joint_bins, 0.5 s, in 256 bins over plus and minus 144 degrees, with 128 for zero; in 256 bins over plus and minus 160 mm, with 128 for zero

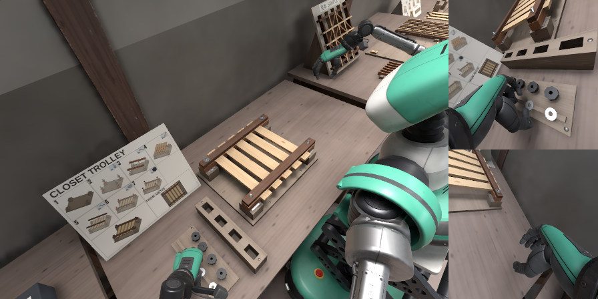R joints 113 86 -77 107 105 -74 -13, 506 -352 216, 0 0 -100, 82 57 0, 42, tips 15 18 124, 22 76 126, 4 75 125, -13 76 122, -28 78 110. L joints 94 112 -91 91 132 -67 -79, 355 566 39, 1 0 -100, -70 71 0, 19, tips 17 -23 106, 17 -70 108, 7 -44 74, -10 -40 66, -21 -39 60. Torso joints 139. Base. Camera 127 580 758, 54 -41 -73, -69 -72 -10

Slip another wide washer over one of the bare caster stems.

128 128 128 128 128 128 128 113 128 128 128 128 128 128 128 128 128 128 128 128 128 128 128 128 128 128 128 128 128 127 51 128 128 128 128 128 128 128 128 128 128 128 128 128 128 128 128 128 128 128
